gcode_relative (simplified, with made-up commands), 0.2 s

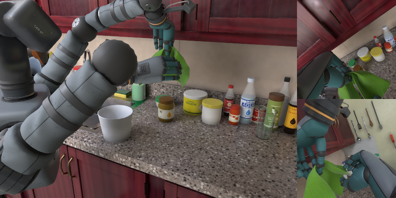R 483 79 1274, 82 49 -28, 57 -68 46, 25, tips 15 29 123, 21 68 125, 4 70 125, -12 71 122, -28 73 109. L 506 152 1316, 15 21 -97, -56 -79 -26, 0, tips 15 -36 126, 23 -50 126, 4 -51 127, -13 -48 122, -27 -49 109. Camera 207 -602 1448, 27 89 -36, 96 -29 0

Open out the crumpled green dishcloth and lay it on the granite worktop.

T1 G91 G1 X-0.3 Y-0.2 Z0.1 A0.0 B0.0 C0.0 S31.8
T1 M100 (thumb) -1.6 -13.3 3.1
T1 M100 (index) 0.0 6.2 1.7
T1 M100 (middle) 0.0 2.5 1.7
T2 G91 G1 X-0.4 Y0.1 Z0.2
